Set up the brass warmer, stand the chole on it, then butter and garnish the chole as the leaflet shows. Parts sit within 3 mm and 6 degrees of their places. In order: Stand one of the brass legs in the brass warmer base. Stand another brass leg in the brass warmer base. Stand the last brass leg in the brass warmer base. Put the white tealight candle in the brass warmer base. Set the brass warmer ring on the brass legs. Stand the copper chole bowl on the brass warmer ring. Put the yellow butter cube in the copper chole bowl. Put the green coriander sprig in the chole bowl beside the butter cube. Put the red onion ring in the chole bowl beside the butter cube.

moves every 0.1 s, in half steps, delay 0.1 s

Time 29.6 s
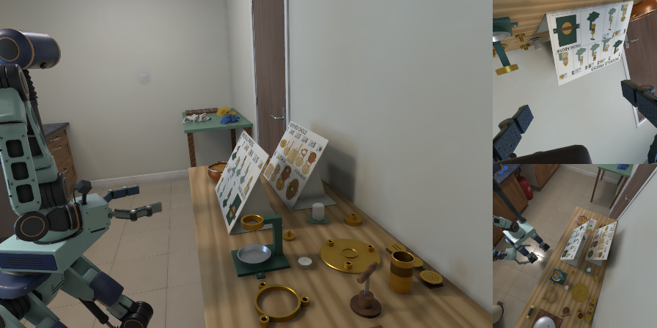C519 R428588453576507564436496577138e355506446

hold
R500496500
R500488500e500488500
R500478500e501476498
R500468500e501466498
R500458500e498460503
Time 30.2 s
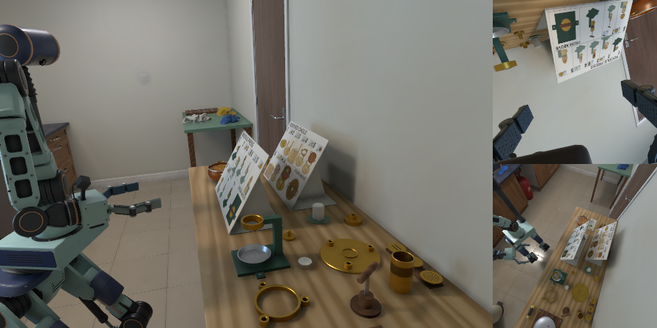C519 R428582453576507564436496577138e355502446

R500448500e495454511
R500452500e499456506
R500456500e499458502
R500462500e500462496
R500462500e501460498
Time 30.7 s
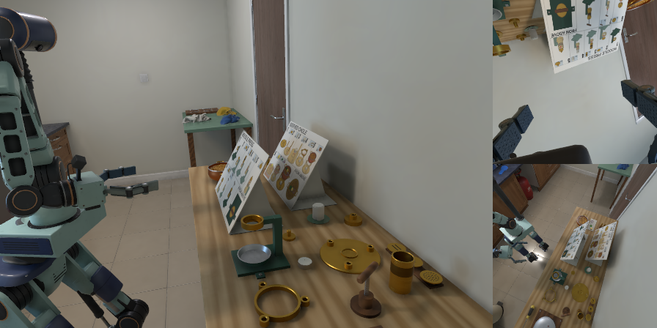C519 R428570453576507564436496577138e354490448

R500460500e500460500
R500460500e501460498
R500462500e501460498
R500460500e500460500
R500462500e501460498
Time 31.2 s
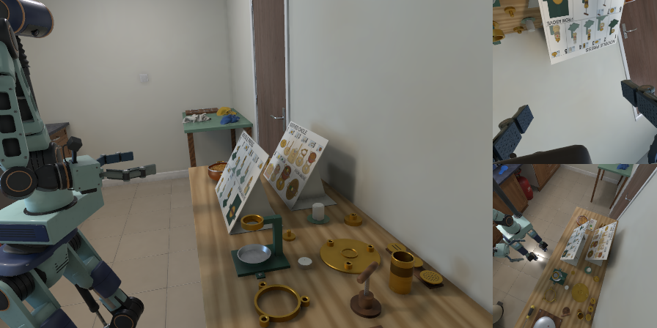C519 R428560453576507564436496577138e354479448

R500460500e500460500
R500460500e500460500
R500460500e500460500
R500462500e501460498
R500462500e501460498
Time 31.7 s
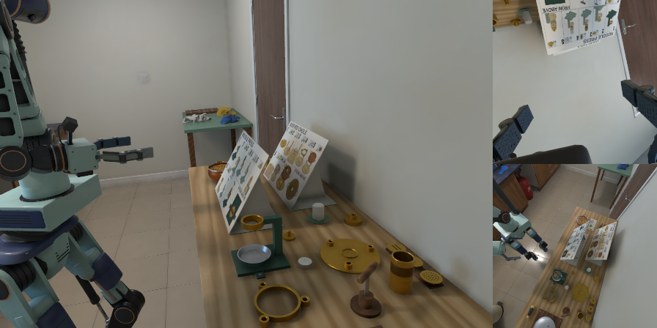C519 R428548453576507564436496577138e354468447

R500462500e500460496
R500468500e504464490
R500480500e505472489
R500492500
hold
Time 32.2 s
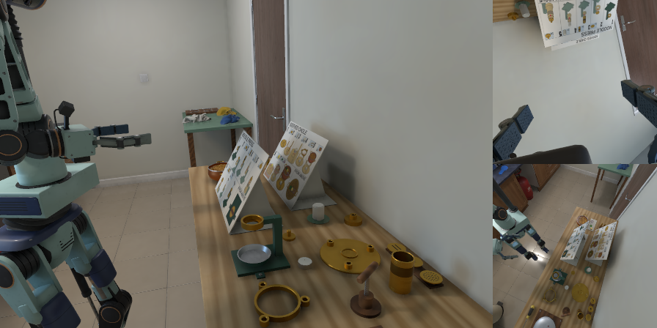C519 R428542453576507564436496577138e355460445

hold
hold
R500498500
hold
B506503507
B517509520
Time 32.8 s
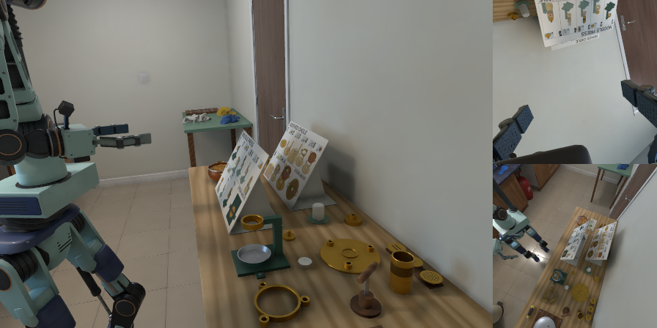C519 R428542453576507564436496576138e356460446

B530516534
B541522546
B548527555
B551529559
B550529558
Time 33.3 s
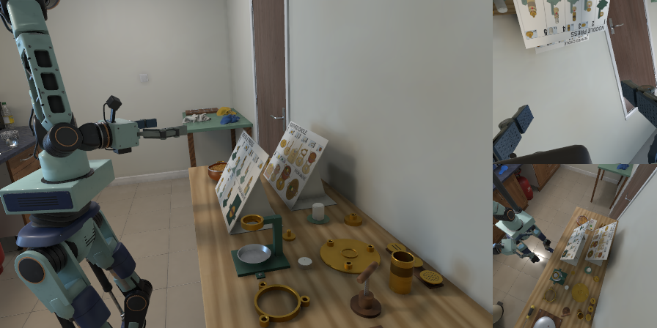C519 R452542478565507576424496565138e384460461

B546526553
B538521545
B529516534
B516509518
hold
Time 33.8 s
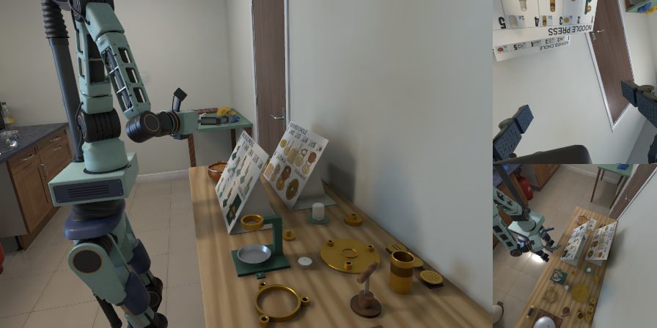C519 R474542509551507586414496551138e406460478

hold
hold
hold
hold
hold
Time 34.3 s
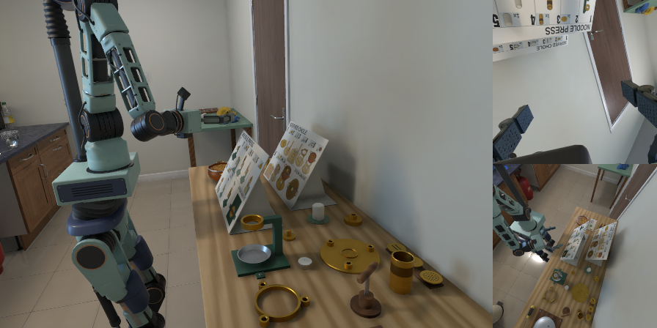C519 R473542509551507586414496551138e406460477

R502490508494492499460
R506478520488482497460
R508470529483476497460
R508466529482472496460
R509466527480472495460
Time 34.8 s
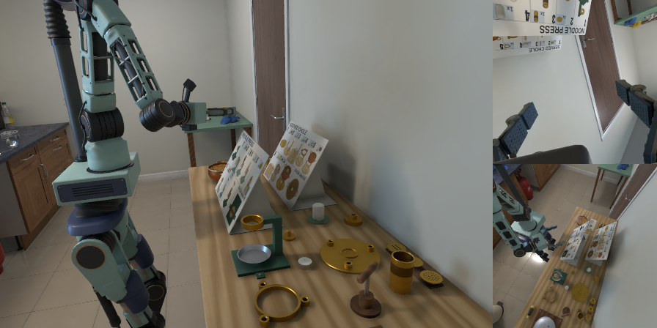C519 R475537513539515591408502539113e403458484

R511468528480472495460
R511470528481472493460
R512472526479472492460
R513474524480472490473
R513476524482472491500
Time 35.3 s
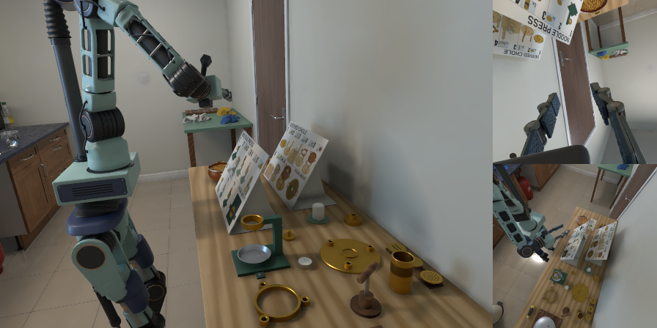C519 R478528521512534593401514507035e403456489

R516480524482472491500
R516484524481472488500
R518486525482472487500
R520488524482474487500
R522492525482474487500
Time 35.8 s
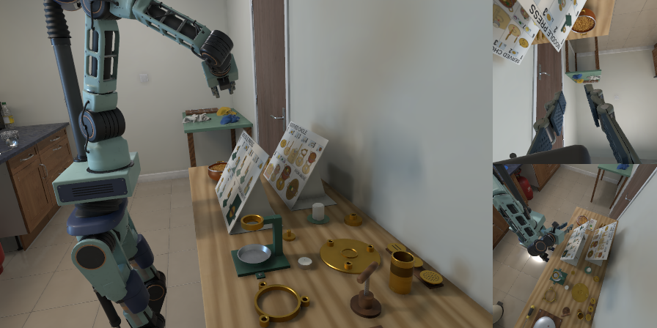C519 R483523528492550586405523478036e409458490

R524496526483474485500
R525500527483474485500
R525502527482474484500
R526506530483472482500
R528510531484472483500
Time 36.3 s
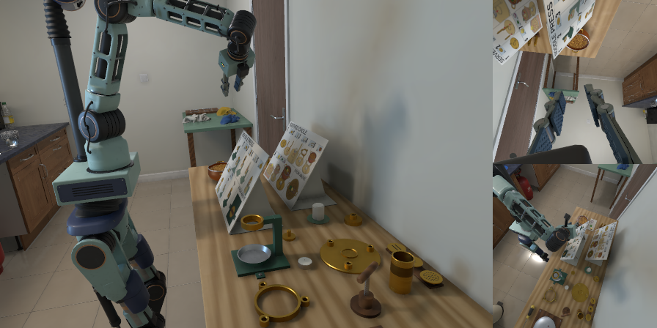C519 R489523534480565574417529452036e418461491

R531514533484474483500
R533516534485474482500
R531520538486474480500
R534522540486474480500
R535526543486474480500
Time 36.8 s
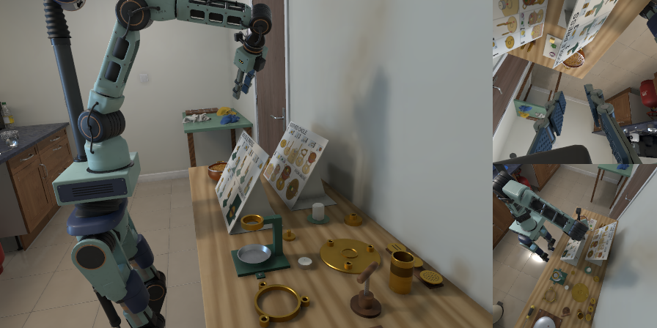C519 R499528545475579555440532427036e429466496

R536530545488474478500
R533532549488474478500
R534534551488474478500
R535538554490474478500
R534540559490474478500
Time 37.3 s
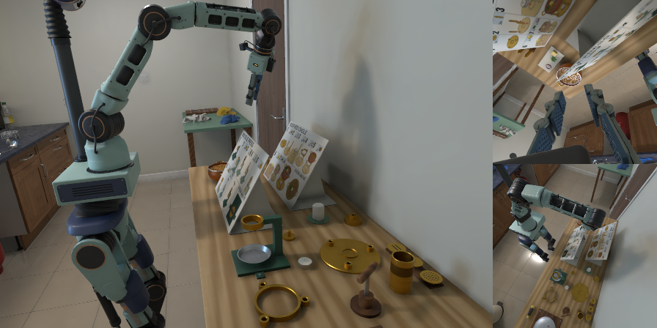C519 R509538559479590539468531411036e439473505

R532540562490474478500
R532544567491474476500
R531546568493474477500
R529546572494474475500
R527550578494474475500
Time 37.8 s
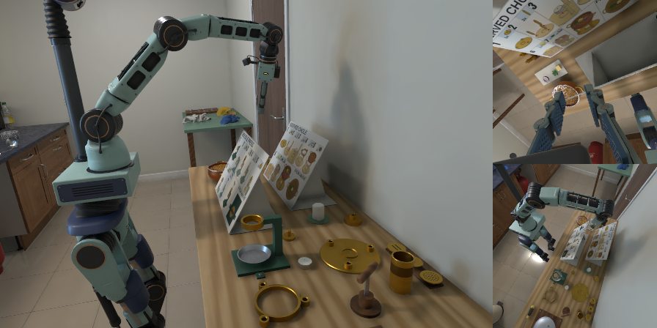C519 R517548575488595528495528404036e446480518

R524550580494474475500
R521552584494474475500
R518550586497476475500
R513550590497476475500
R509550592497474475500
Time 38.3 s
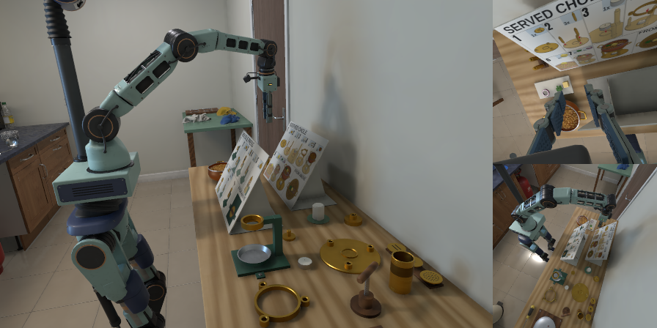C519 R523562597504598522524520405036e449489533

R506550593499474476500
R503548591500476477500
R497546592500476477500
R492546594500476477500
R488542591500478477500
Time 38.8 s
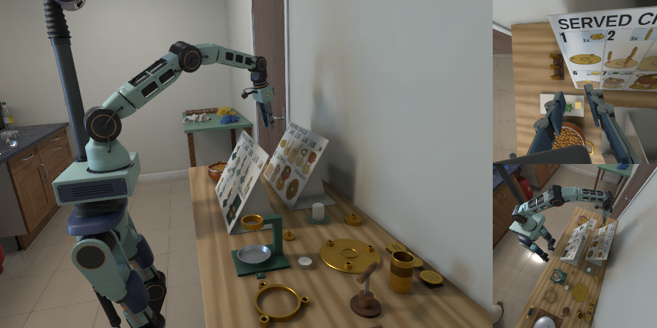C519 R523577626521595522552509415036e447498548

R486540588502480478500e489528540
R484536579503480480500e490526536
R484532568503482483500
R491536541
R497544512
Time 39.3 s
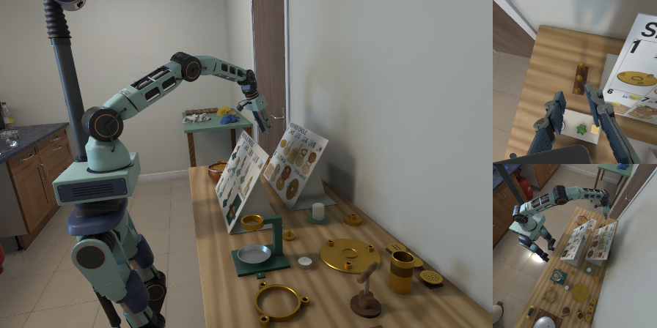C519 R519587645532591527565500424036e444505558

R504544498
R502538497
R501532498
R500528500
R500518500
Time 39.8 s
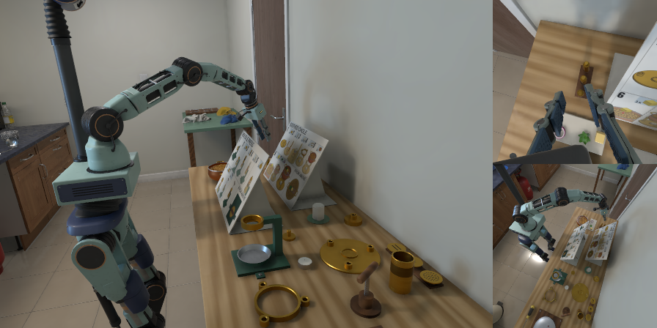C519 R520597644532591528565500424036e446509559

hold
hold
hold
hold
R504524500
R511548502
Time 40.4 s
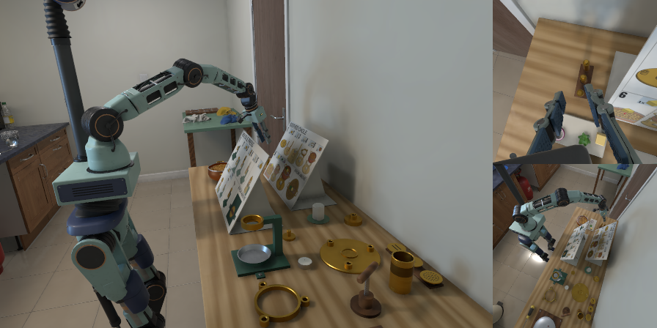C519 R520600644532591528565500424036e446511559

R512562503
R511560502499500497500
R506558501
R503554502
R502548501
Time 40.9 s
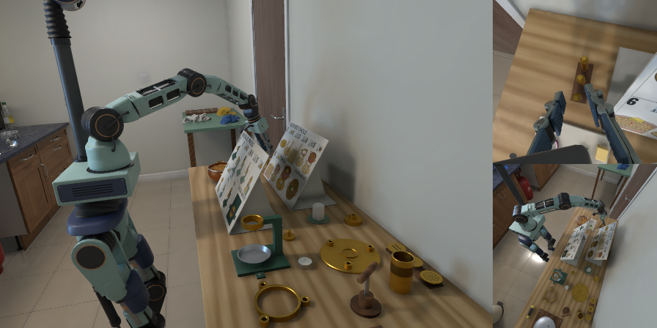C519 R523614645532591527565499424036e448521562

R500538500
R500530500
R500524500
R500514500
hold
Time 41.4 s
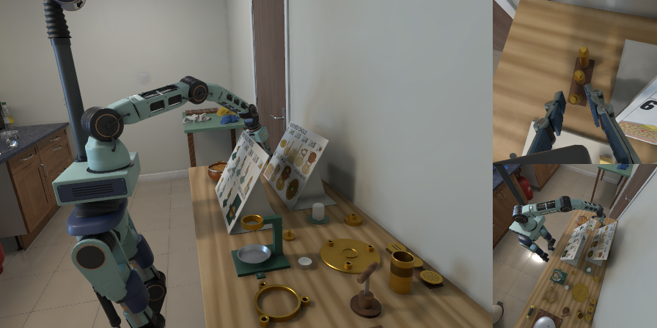C519 R523624645533591527565499424036e448526563

hold
hold
R500500500500500500464
hold
hold
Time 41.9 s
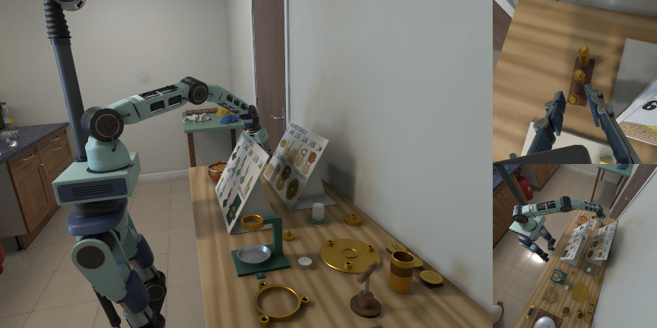C519 R523624645533590527565499424032e448526563

hold
hold
hold
R500494500
R500470500
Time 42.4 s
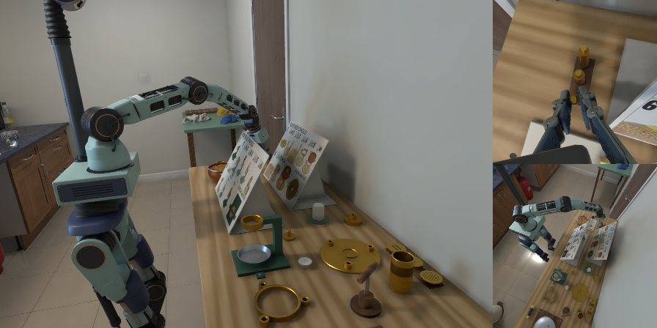C519 R523623645533591527565499424015e448526563

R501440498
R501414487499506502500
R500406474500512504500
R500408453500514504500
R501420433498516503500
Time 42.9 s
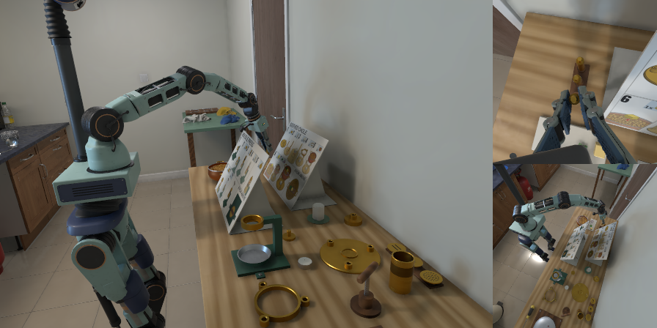C519 R523602640533591525560500420015e446509558

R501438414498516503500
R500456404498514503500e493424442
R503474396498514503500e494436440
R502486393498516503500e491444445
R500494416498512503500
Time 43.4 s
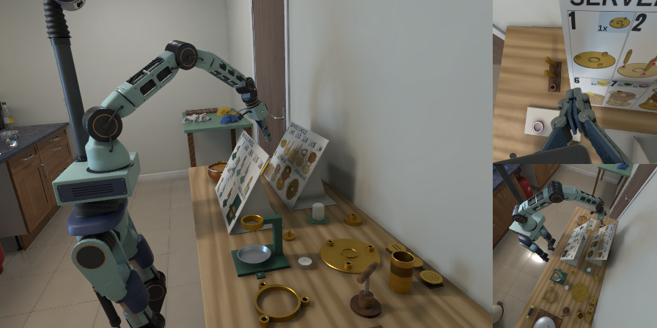C519 R523591613535592520548501412000e443489543

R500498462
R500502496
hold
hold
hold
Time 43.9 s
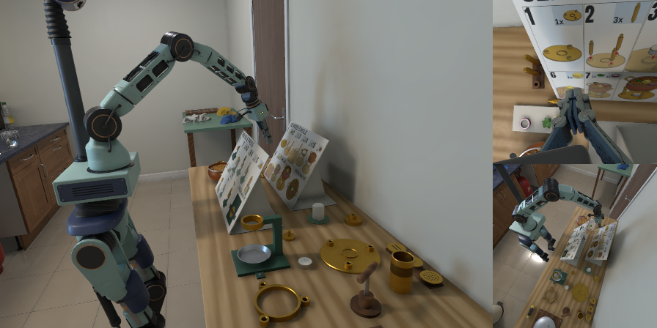C519 R523590609534592518546501411000e443487541

R500500500
R500500500500500500540
R492508514500504500540
R477522533500510500540
R463534552500514500540
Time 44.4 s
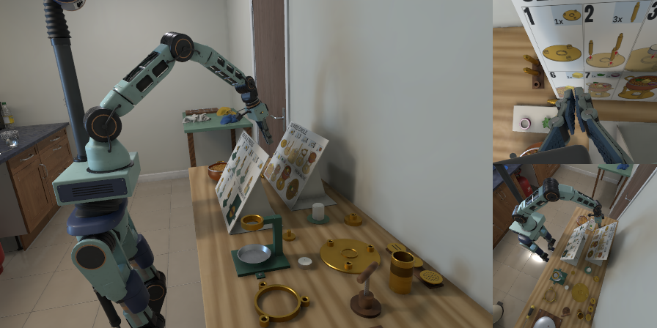C519 R521593612534592517543501409022e442488544

R454536563500518500540
R456548553498520499540
R466564533498520499540
R482572515500518500533
R491574504500516500500
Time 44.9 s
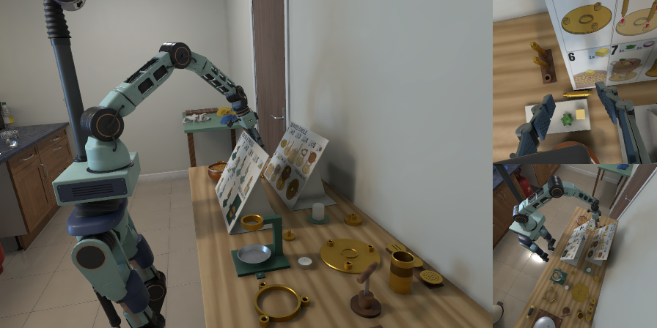C519 R511608623537592510526500403093e436497560

R497568501501514498500
R497560501501512498500
R500548500501510498500
R500540500500508500500
R500526500500506500500
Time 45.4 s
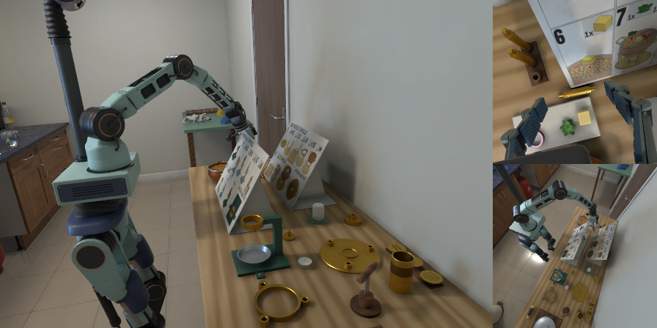C519 R511622623538592506516500401098e436506567

hold
R500500500
hold
hold
R504512500
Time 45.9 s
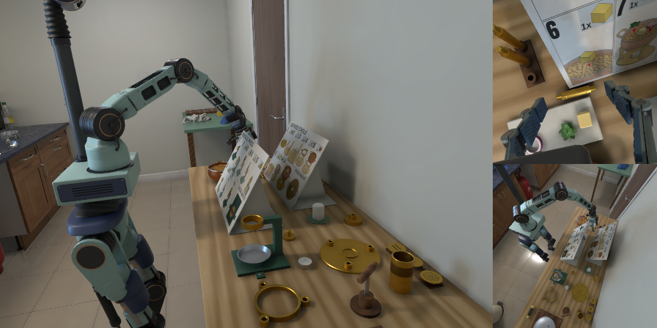C519 R511625624539592506514500401098e436507568

R511530502
R512542503
R509540501
R503532499
R502524501
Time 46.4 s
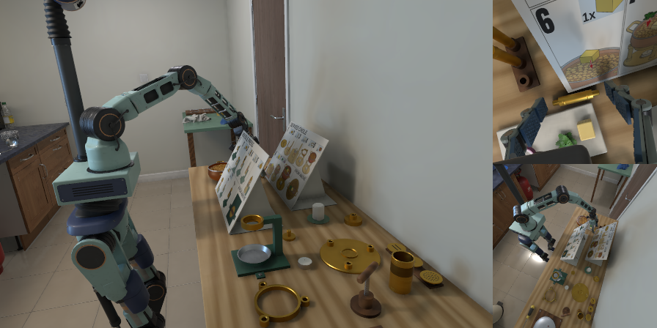C519 R513634624538592505514500401098e438515569

R499516502
R500506500
R500502500498498499500
hold
R500500500500500500478
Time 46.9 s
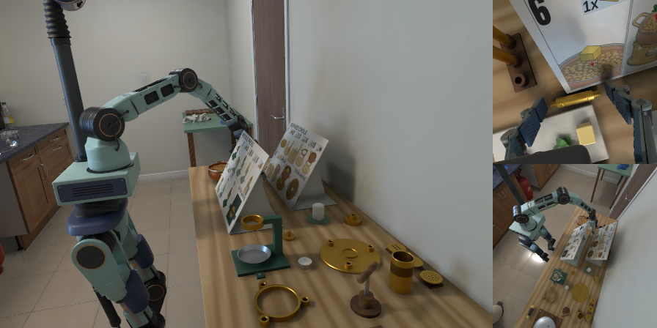C519 R513636624539592505515499401098e438517570

hold
hold
hold
hold
hold
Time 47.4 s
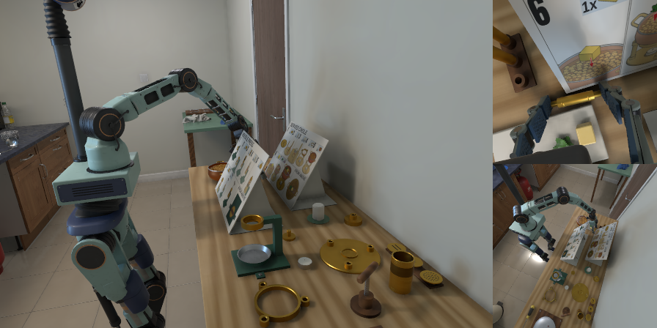C519 R513635624539592505514500401081e438517570

R499502502500500500492
R497484501
R494454499
R494422499500504500500
R496404500501510503500
R500396500501512503500
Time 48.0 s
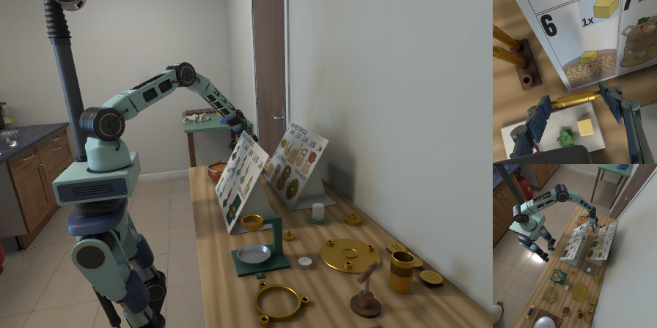C519 R512624624539592505512500401081e435506567

R502394497500514504500e494452475
R505396484500516504500e494452471
R509404466501516503500e494450468
R516422444499516502500
R520440421499518502500
